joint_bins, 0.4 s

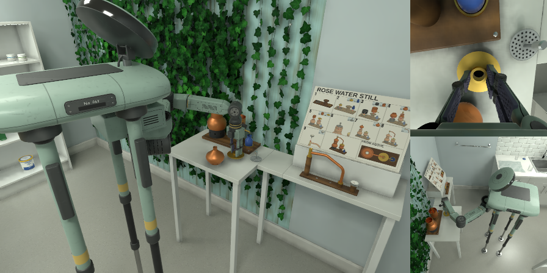R joints -62 98 94 110 87 81 -55, 706 56 36, 6 1 -100, 11 -99 0, 32. Torso joints 593. Base. Camera -147 -845 724, 53 73 -44, 81 -59 -2

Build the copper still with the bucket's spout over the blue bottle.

128 129 126 128 126 129 128 52 128 128 128 128
